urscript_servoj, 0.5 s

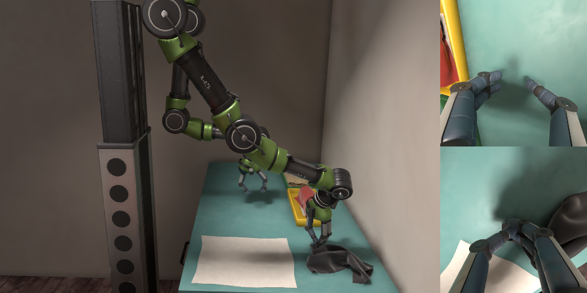R joints -7 26 41 30 -92 48, 538 -116 828, 3 -3 -100, 68 -73 4, 0, tips 0 -2 144, 12 0 146, -12 0 146. L joints 0 -15 100 0 -111 0, 344 221 865, 24 0 -97, -97 0 -24, 39, tips 0 29 145, 12 -27 147, -12 -28 147. Torso joints 799. Base. Camera 275 -1239 1491, -5 96 -28, 100 5 -1
servoj([-0.1190, 0.4609, 0.7141, 0.5174, -1.5971, 0.8376]) # right
rq_move(255) # right
set_thumb([0.000, -0.002, 0.144]) # right
set_index([0.012, 0.000, 0.146]) # right
set_middle([-0.012, 0.000, 0.146]) # right
servoj([0.0017, -0.2605, 1.7369, -0.0014, -1.9301, -0.0043]) # left
rq_move(176) # left
set_thumb([0.000, 0.029, 0.145]) # left
set_index([0.012, -0.027, 0.147]) # left
set_middle([-0.012, -0.028, 0.147]) # left
set_torso([0.799])
set_base([0.000, 0.000, 0.0000])

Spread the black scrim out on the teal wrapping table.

servoj([-0.1361, 0.4036, 0.8690, 0.4976, -1.6739, 0.8766]) # right
set_thumb([0.000, -0.005, 0.145]) # right
set_index([0.012, 0.003, 0.146]) # right
set_middle([-0.012, 0.003, 0.146]) # right
servoj([0.0017, -0.2601, 1.7361, -0.0014, -1.9298, -0.0042]) # left
rq_move(177) # left
set_thumb([0.000, 0.028, 0.145]) # left
set_index([0.012, -0.028, 0.146]) # left
set_middle([-0.012, -0.027, 0.147]) # left
set_base([0.000, 0.000, -0.0002])
